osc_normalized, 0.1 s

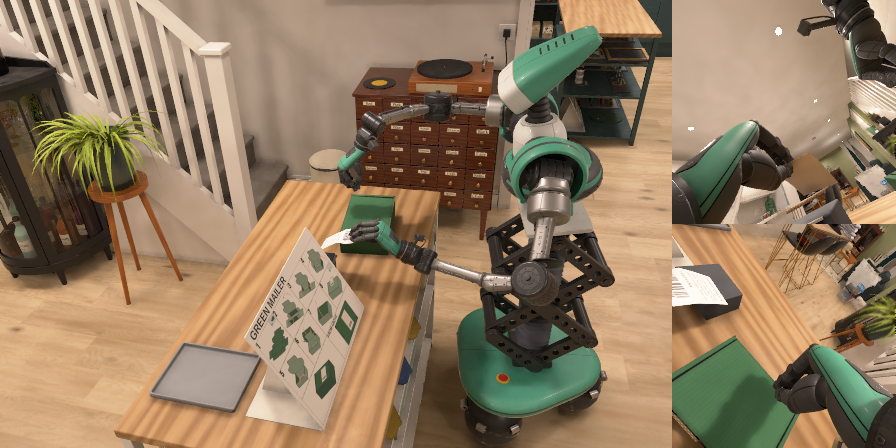R 603 -6 975, -18 -3 -98, 96 21 -18, 0, tips 14 40 124, 22 49 125, 4 53 125, -13 51 122, -28 53 109. L 580 238 955, 98 -9 -18, -18 2 -98, 0, tips 15 -41 124, 21 -51 125, 4 -53 125, -12 -48 121, -27 -50 110. Base. Camera 394 1587 1884, 15 -82 -55, -99 -13 -6

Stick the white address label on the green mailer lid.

[-0.004, 0.000, -0.001, 0.000, 0.000, 0.000, 1.00, 0.000, 0.000, 0.000, 0.000, 0.000, 0.000, 0.000, 0.000, 0.000, 0.000, 0.000, 0.000, 0.000, 0.000, 0.000, -0.054, -0.118, 0.006, 0.000, 0.001, 0.007, 1.00, 0.000, 0.000, 0.000, 0.000, 0.000, 0.000, 0.000, 0.000, 0.000, 0.000, 0.000, 0.000, 0.000, 0.000, 0.000, 0.000, 0.000, 0.000]
